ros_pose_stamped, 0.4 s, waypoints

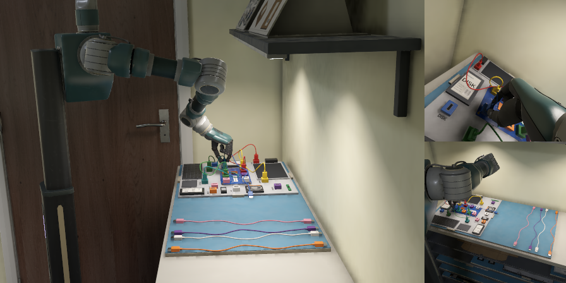R 532 3 70, 10 5 -99, 94 -33 8, 3, tips 16 34 124, 16 60 125, 7 45 63, -10 43 56, -22 42 51. Camera -222 -1780 593, 36 91 -23, 93 -37 -3
pose: {position: {x: 0.5316, y: 0.0026, z: 0.0697}, orientation: {x: 0.815, y: 0.577, z: 0.059, w: 0.008}}
gripper: {position: 0.0032}
thumb: {thumb_x: 0.0161, thumb_y: 0.0341, thumb_z: 0.1243}
index: {index_x: 0.0156, index_y: 0.0597, index_z: 0.1255}
middle: {middle_x: 0.0068, middle_y: 0.0450, middle_z: 0.0632}
ring: {ring_x: -0.0098, ring_y: 0.0432, ring_z: 0.0560}
little: {little_x: -0.0218, little_y: 0.0418, little_z: 0.0508}

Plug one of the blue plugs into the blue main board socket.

pose: {position: {x: 0.5316, y: 0.0024, z: 0.0697}, orientation: {x: 0.815, y: 0.576, z: 0.059, w: 0.008}}
gripper: {position: 0.0000}
thumb: {thumb_x: 0.0182, thumb_y: 0.0652, thumb_z: 0.1103}
index: {index_x: 0.0212, index_y: 0.0294, index_z: 0.1106}
middle: {middle_x: 0.0068, middle_y: 0.0450, middle_z: 0.0637}
ring: {ring_x: -0.0099, ring_y: 0.0434, ring_z: 0.0557}
little: {little_x: -0.0212, little_y: 0.0409, little_z: 0.0514}
